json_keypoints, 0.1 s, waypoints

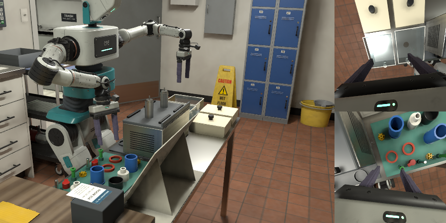R 299 -250 80, 16 -7 -98, -43 -90 -1, 75. L 413 423 242, 0 0 -100, -2 -100 0, 128. Base. Camera 1041 -1440 687, -34 88 -32, 93 37 3
{"right": {"points": [279.5, -241.6, 198.5, 319.4, -207.4, 80.7, 278.6, -292.8, 80.0]}, "left": {"points": [412.7, 422.8, 361.5, 411.1, 349.0, 241.4, 414.2, 497.0, 241.7]}, "base": [0.0, 0.0, 0.000]}

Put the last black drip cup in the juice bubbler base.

{"right": {"points": [306.8, -295.9, 201.4, 349.7, -266.7, 83.3, 300.9, -347.7, 83.4]}, "left": {"points": [412.1, 423.0, 361.2, 410.9, 349.5, 240.9, 414.6, 497.5, 241.6]}, "base": [-0.4, 0.0, 0.000]}
